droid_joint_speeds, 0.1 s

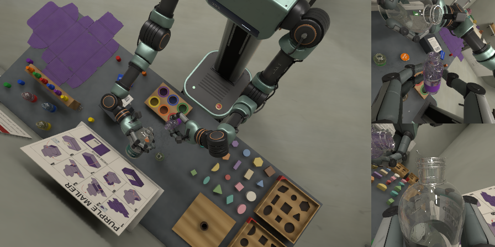R joints 47 -5 37 88 -75 -54, 682 47 283, 18 98 -1, 66 -12 74, 11, tips 0 -18 143, 12 10 143, -12 9 142. L joints 28 0 97 53 -106 77, 552 60 282, 11 -77 -63, -64 -54 54, 30, tips 0 23 144, 12 -24 146, -12 -24 146. Torso joints 843. Base. Camera 659 202 1303, -13 -10 -99, -62 78 0

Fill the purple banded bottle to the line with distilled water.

[-0.11, 0.01, 0.09, 0.09, -0.02, 0.61, 1.00, 0.000, 0.000, 0.000, 0.000, 0.000, 0.000, 0.000, 0.000, 0.000, 0.00, 0.00, 0.00, 0.00, 0.00, 0.00, 0.88, 0.000, 0.000, 0.000, 0.000, 0.000, 0.000, 0.000, 0.000, 0.000, 0.000, 0.000, 0.000, 0.00]
